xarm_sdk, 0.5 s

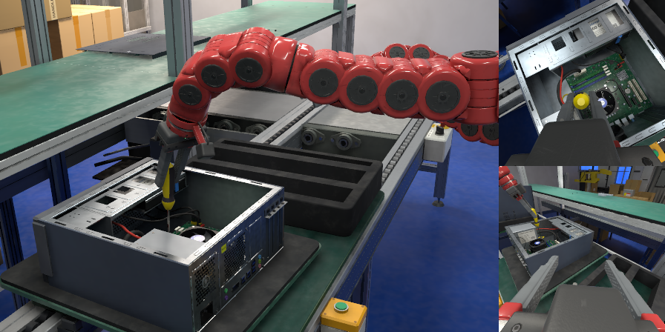R 701 -182 1128, 70 64 -32, 67 -74 -4, 80. L 822 275 1077, 43 -18 -89, -44 -90 -3, 23. Camera 238 1121 1518, 40 -83 -38, -90 -43 -1
right.set_servo_cartesian([700.7, -182.4, 1128.0, -173.2, -71.4, 35.5])
right.set_gripper_position(850)
left.set_servo_cartesian([822.0, 275.0, 1076.5, -178.0, -27.6, -26.8])
left.set_gripper_position(244)

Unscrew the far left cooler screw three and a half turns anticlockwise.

right.set_servo_cartesian([702.8, -182.2, 1126.6, -173.2, -71.3, 35.5])
left.set_servo_cartesian([829.6, 275.3, 1067.4, -180.2, -25.9, 4.6])
left.set_gripper_position(0)
